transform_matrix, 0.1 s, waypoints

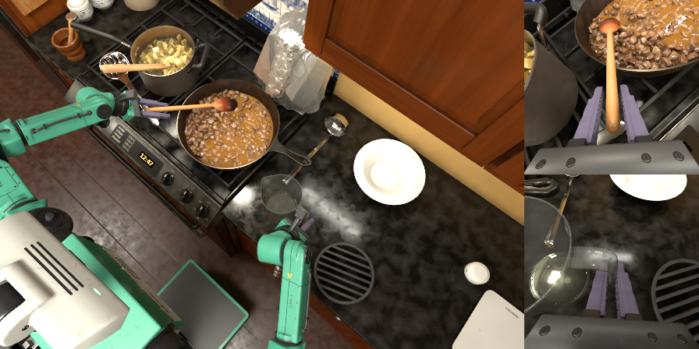R 539 -167 80, 69 -2 -72, -2 -100 0, 10. L 507 406 107, 66 -32 -67, -57 -81 -17, 26. Camera 255 -239 1097, 28 24 -93, 66 -75 0
right matrix: 0.724 -0.020 0.689 0.539 -0.011 -1.000 -0.017 -0.167 0.689 0.004 -0.724 0.080; gripper: 0.010
left matrix: 0.488 -0.565 0.665 0.507 -0.497 -0.806 -0.321 0.406 0.718 -0.173 -0.675 0.107; gripper: 0.026

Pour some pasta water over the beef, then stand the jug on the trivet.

right matrix: 0.720 -0.009 0.694 0.541 -0.004 -1.000 -0.009 -0.165 0.694 0.004 -0.720 0.104; gripper: 0.000
left matrix: 0.488 -0.565 0.665 0.507 -0.498 -0.806 -0.320 0.406 0.717 -0.175 -0.675 0.107
